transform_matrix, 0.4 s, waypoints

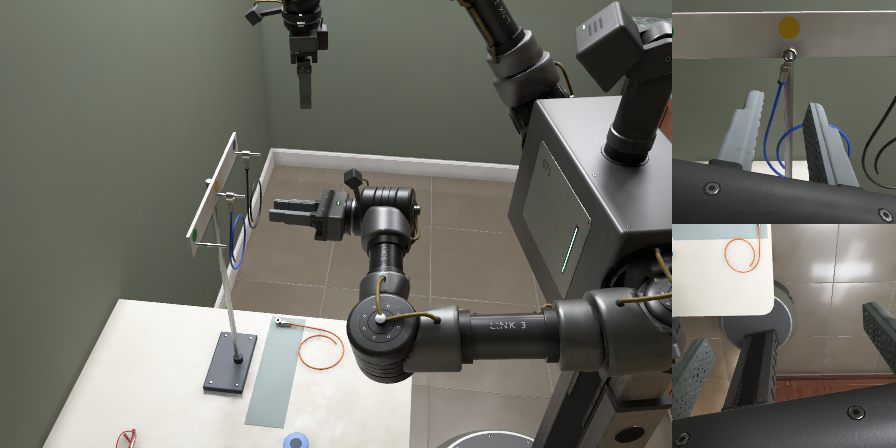R 524 -312 1415, 0 0 -100, 0 -100 0, 110. L 584 -113 1279, 98 -21 0, -20 -95 -24, 31. Camera 558 746 1992, -7 -75 -66, -100 9 0
right matrix: 1.000 0.000 0.000 0.524 0.000 -1.000 0.001 -0.312 0.000 -0.001 -1.000 1.415; gripper: 0.110
left matrix: -0.050 -0.203 0.978 0.584 -0.230 -0.950 -0.209 -0.113 0.972 -0.235 0.000 1.279; gripper: 0.031

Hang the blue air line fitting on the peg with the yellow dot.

done
